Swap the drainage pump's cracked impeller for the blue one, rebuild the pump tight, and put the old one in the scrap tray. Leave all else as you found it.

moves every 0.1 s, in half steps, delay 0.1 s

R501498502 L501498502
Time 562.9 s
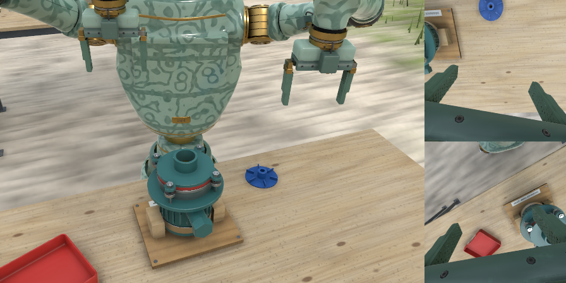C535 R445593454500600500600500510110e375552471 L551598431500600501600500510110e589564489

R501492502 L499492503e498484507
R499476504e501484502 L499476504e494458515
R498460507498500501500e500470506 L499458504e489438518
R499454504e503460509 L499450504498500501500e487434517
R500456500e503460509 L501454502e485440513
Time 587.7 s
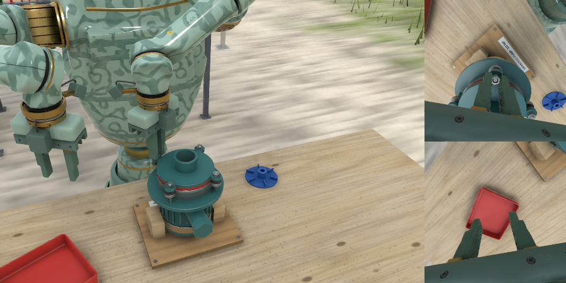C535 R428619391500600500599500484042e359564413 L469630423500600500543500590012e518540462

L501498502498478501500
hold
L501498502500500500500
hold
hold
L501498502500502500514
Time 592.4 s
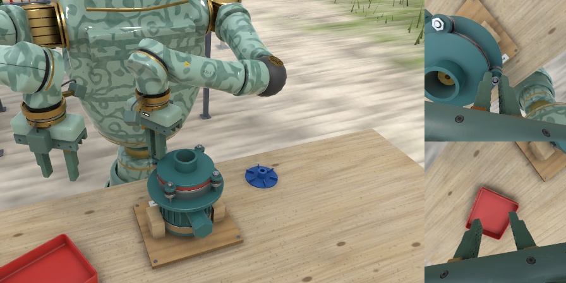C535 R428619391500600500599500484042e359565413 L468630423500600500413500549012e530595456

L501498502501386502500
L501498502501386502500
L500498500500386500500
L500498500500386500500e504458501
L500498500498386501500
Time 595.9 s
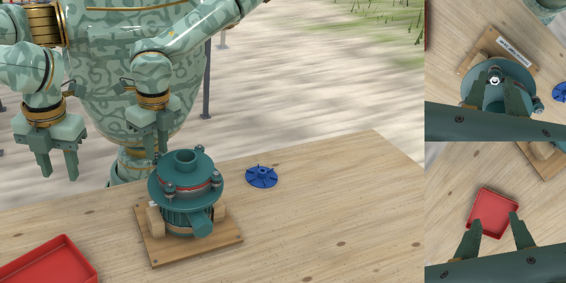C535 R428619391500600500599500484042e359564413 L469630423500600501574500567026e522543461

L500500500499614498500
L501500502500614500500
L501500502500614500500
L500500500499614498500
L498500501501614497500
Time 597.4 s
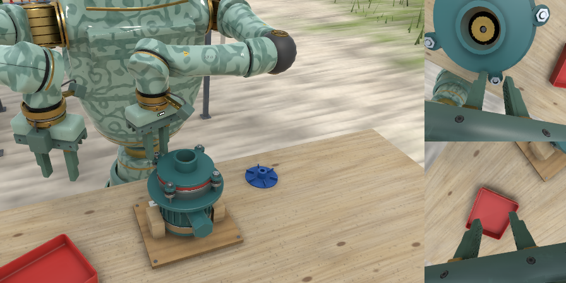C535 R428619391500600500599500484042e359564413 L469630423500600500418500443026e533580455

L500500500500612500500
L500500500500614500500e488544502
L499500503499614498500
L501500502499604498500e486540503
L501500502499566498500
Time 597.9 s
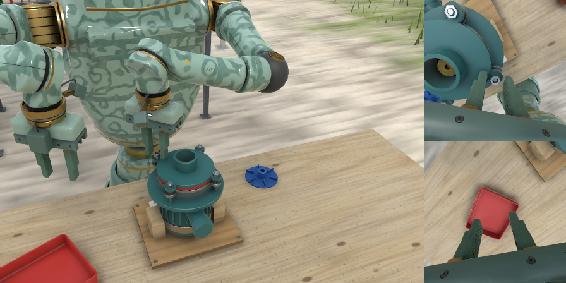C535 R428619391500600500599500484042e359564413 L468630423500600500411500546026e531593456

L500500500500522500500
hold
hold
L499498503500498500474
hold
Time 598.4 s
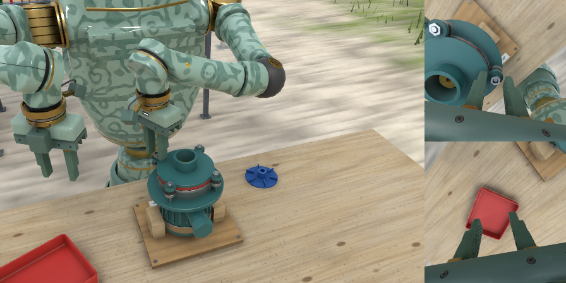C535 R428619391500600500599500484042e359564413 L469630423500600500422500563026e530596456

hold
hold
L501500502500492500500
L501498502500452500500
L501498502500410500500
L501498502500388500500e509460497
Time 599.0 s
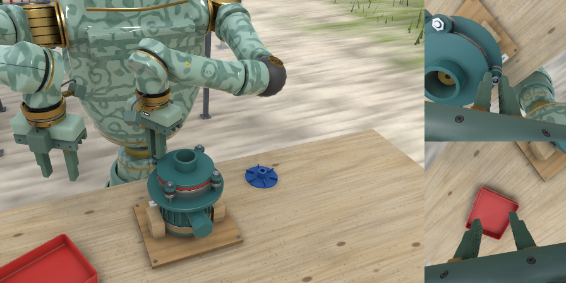C535 R428619391500600500599500484042e359564413 L468630423500600500417500556012e530594456

L501498502500384500500
L500498500500386500500
L500498500500386500500
L501498502498386501500
L501498502498386501500e503458501
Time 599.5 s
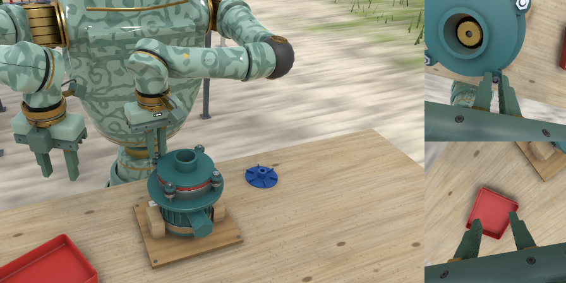C535 R428619391500600500599500484042e359564413 L468630423500600500410500457012e533582455

L501498502500386500500
L501498502501386502500
L501498502499386503500
L501498502500386500500
L501498502500388500500
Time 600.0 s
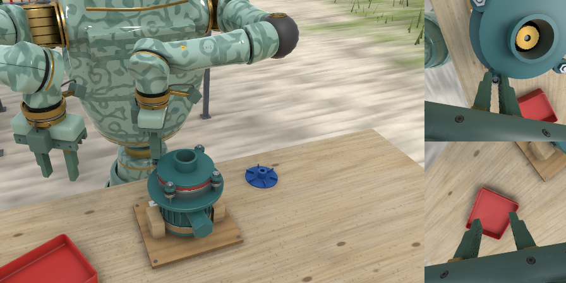C535 R428619391500600500599500484042e359564413 L468630423500600500509500400012e533570456

L501498502500386500500
L501498502500386500500
L501498502498384501500
L501498502499384503500
L501498502501386502500
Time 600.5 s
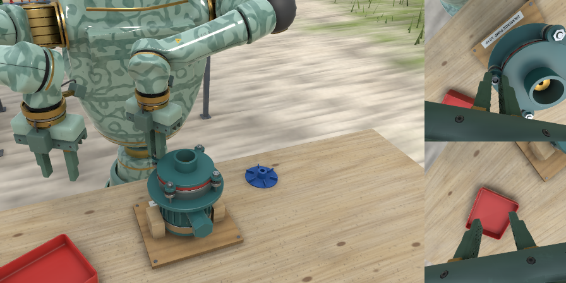C535 R428619391500600500599500484042e359564413 L468630423500600500592500461012e529556458

L501498502500386500500
L499498503500386500500
L499498503498388501500
L501498502498394501500
L501492502501434502500
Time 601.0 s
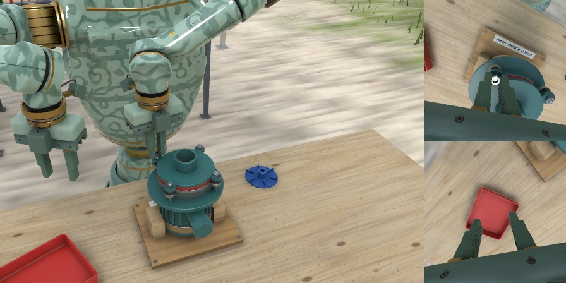C535 R428619391500600500599500484042e359564413 L468630423500600500584499555012e522544461

L501488502500478500500
hold
L498496501
L498498501
hold
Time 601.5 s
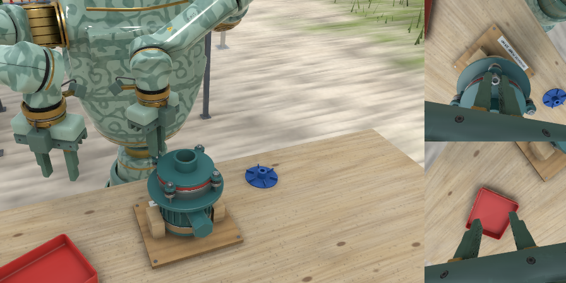C535 R428619391500600500599500484042e359564413 L469628423501600500555500584012e520540462

L501496502
L509476501500506500500
L524456502500514500500
L559462501500532500500
L593482500502550499500
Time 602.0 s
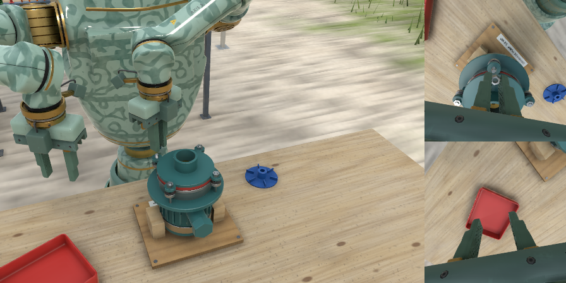C535 R428619391500600500599500484042e359564413 L471623423500600500559500581012e523538465

L614494500502560499500
L618498500501564497500
L619498502499566498500
L619500502501568497500
L619510502501570497500
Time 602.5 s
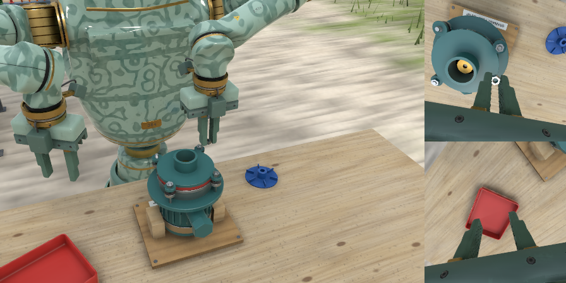C535 R428619391500600500599500484042e359564413 L497621424500600500590500543012e549546474

L614522502501574497500
L601548500501580497500
L582576500499584498500
L553598501499580498500
L530612501499574498500
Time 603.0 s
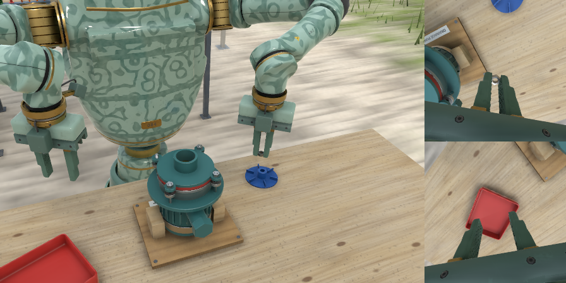C535 R428619391500600500599500484042e359564413 L528631424499600500594501465012e567564484

L513616500499568498500
L506616500499562498500
L504610499497548499500
L502600499498532501500
L500580500498518501500
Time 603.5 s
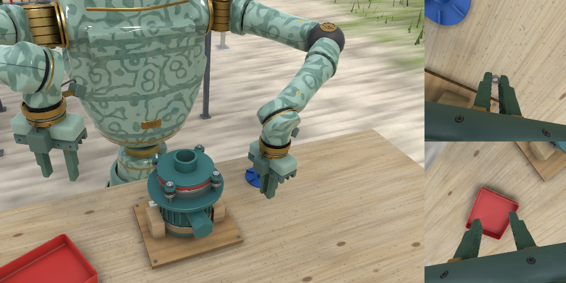C535 R428619391500600500599500484042e359564413 L534662425500600501558500418012e569586484

L497560499
L497540499
L498524501e494508494
L498512501500500500500
hold
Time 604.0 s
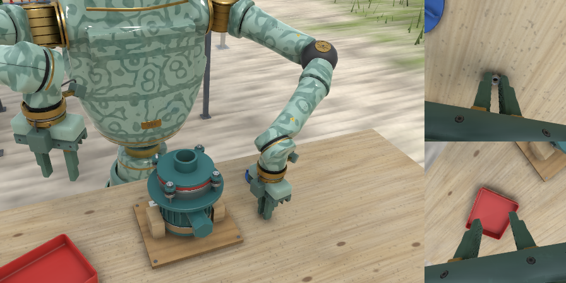C535 R428619391500600500599500484042e359564413 L534677425500600500551500414012e567595483

hold
hold
L498502501500500500510
L498502501500500500508
hold
hold
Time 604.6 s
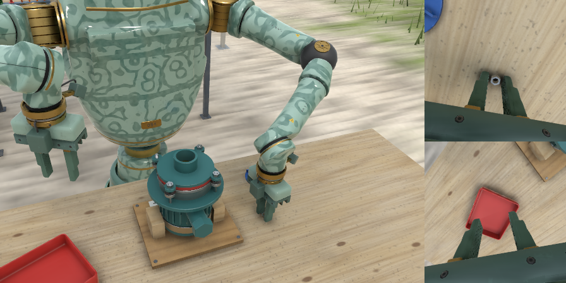C535 R428619391500600500599500484042e359564413 L534678425500600500551500414020e567595483

L498484501
L498458501500502500500
L500426500500516500500
L497402499500538500500
L494388500500564500500
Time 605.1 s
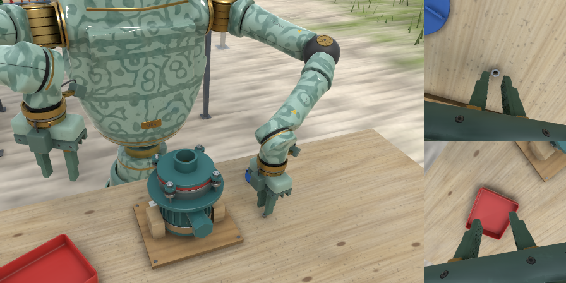C535 R428619391500600500599500484042e359564413 L534669424500600500546500411020e568590484

L491386499501592497500
L491392497501608497500
L491394497502612499500
L485402494502612499500
L475414489501614497500
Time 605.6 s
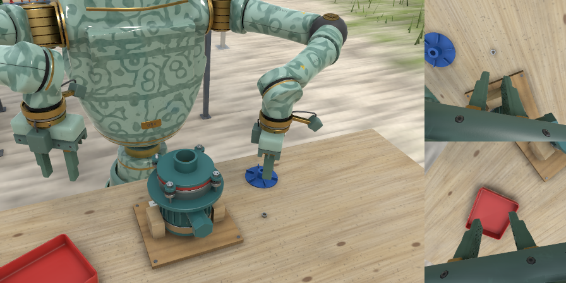C535 R428619391500600500599500484042e359564413 L532639424500600500464500407020e570578485

L461430484501614497500
L446448476502612499500
L433466470502612499500
L420482463501610497500
L413496462500606500500
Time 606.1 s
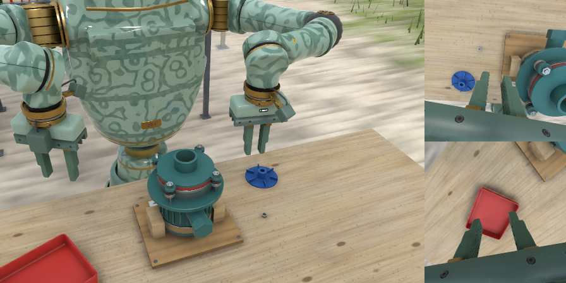C535 R428619391500600500599500484042e359564413 L520622418500600500401500489020e562575475

L416508463500600500500
L436524473500574500500
L468542486498538501500
L491546497
L500534500500502500500
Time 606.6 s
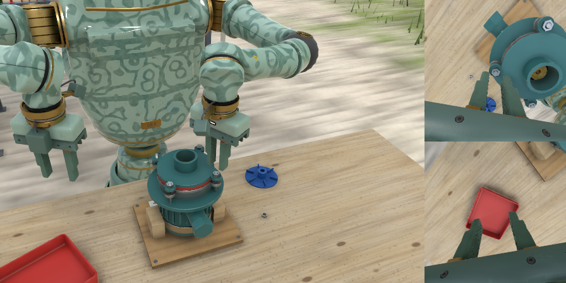C535 R428619391500600500599500484042e359564413 L501627409500600500421500561020e548585463

L501520502
hold
hold
hold
L501502502500500500480
hold
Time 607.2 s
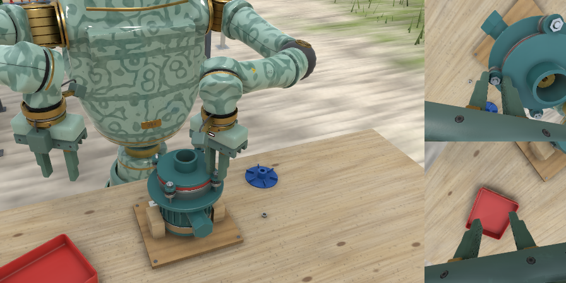C535 R428619391500600500599500484042e359564413 L501631409500600500421500562020e547588463

hold
hold
L500500500500472500500
L501496502498426501500
L499496503498396501500
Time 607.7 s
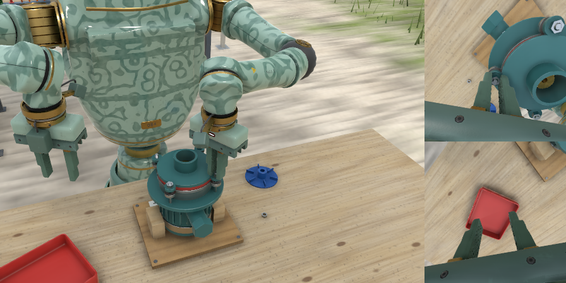C535 R428619391500600500599500484042e359564413 L501631409500600500417500555012e547588463

L499494503500388500500
L498494501500386500500
L498494501498386501500
L498494501498386501500
L500494500498386501500
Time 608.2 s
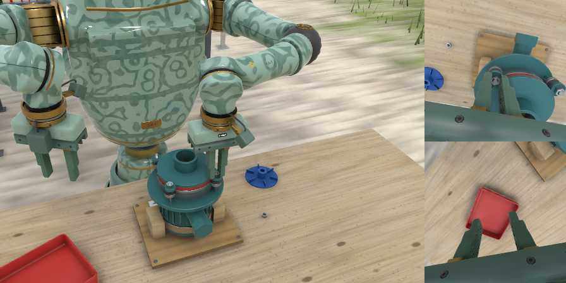C535 R428619391500600500599500484042e359564413 L501631409500600500410500456012e549578464

L500494500499386503500
L500494500499386503500
L500494500498384501500
L500494500500384500500
L500494500500384500500e489454504
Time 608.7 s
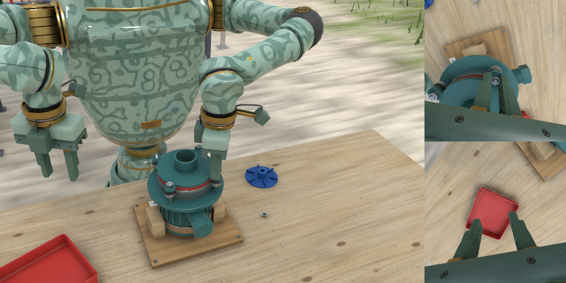C535 R428619391500600500599500484042e359564413 L501631409500600500498500400012e548568464

L500494500498388501500
L500494500498386501500
L500494500498386501500
L500494500498384501500
L501494502498386501500e475456502
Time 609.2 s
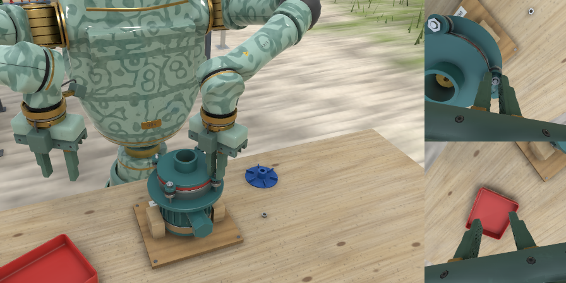C535 R428619391500600500599500484042e359564413 L501631409500600500582500443012e544558464

L501494502498388501500e480462504
L501494502498386501500e492484503
L501494502499386503500e499492503
L501494502499384503500e501496502
L501494502498386501500e503500501
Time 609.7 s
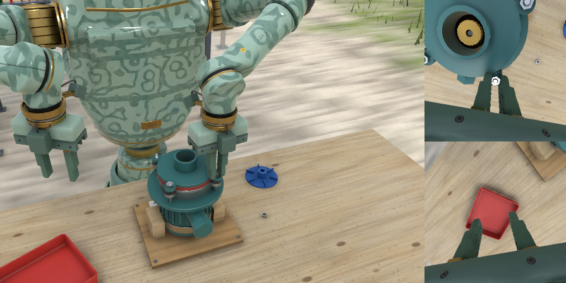C535 R428619391500600501599500484042e359564413 L501631409500600500583500556012e540551465

L501494502498386501500e503498503
L501494502498412501500
L501494502498458501500
hold
hold
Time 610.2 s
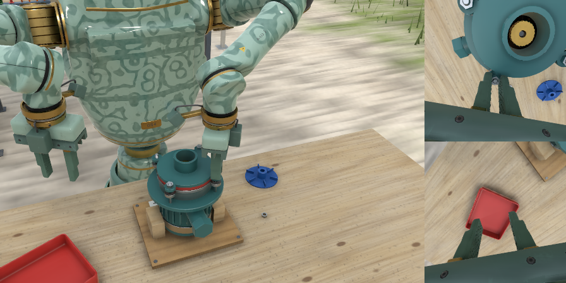C535 R428619391500600500599500484042e359564413 L502631409500600500514500599012e540550465

L500496500500500500514
hold
L499496503
hold
L501500502500508500500
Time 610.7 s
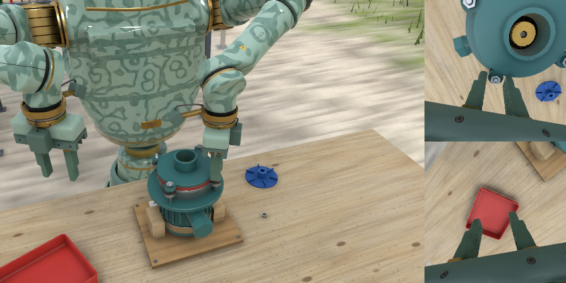C535 R428619391500600500599500484042e359564413 L501631409500600500513500599026e540550465

L501500502500550500500
L498500501502592499500
L498500501501610497500
L500500500499614498500
L501500502500614500500
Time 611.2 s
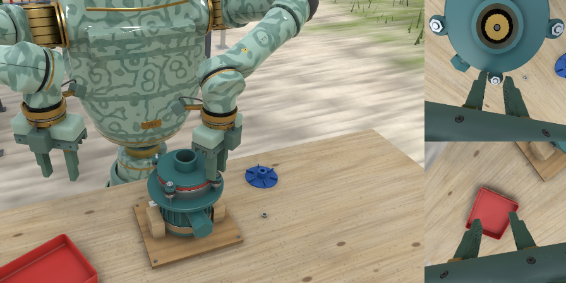C535 R428619391500600500599500484042e359564413 L501631409500600500566500575026e543556465

L501500502502614499500
L499500503501614497500
L498500501501614497500
L500498500500612500500
L501498502500612500500
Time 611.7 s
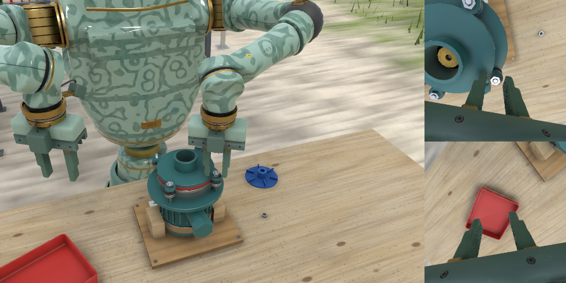C535 R428619391500600500599500484042e359564413 L501631409500600500597500476026e547566464

L501500502501614497500
L499500503501616497500
L498500501499614498500
L500500500500614500500
L501500502502616499500
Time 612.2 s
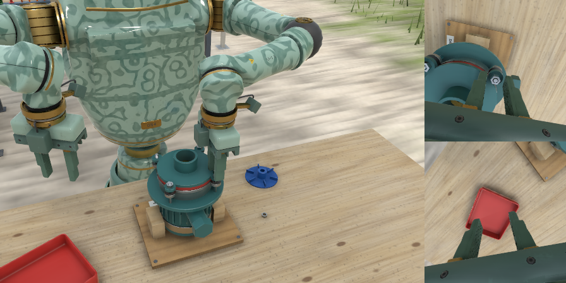C535 R428619391500600500599500484042e359564413 L501631409500600500525500403026e549576464

L501500502499614498500
L498500501499612498500
L498498501499614498500
L499498503502614499500e491540499
L501500502502614499500
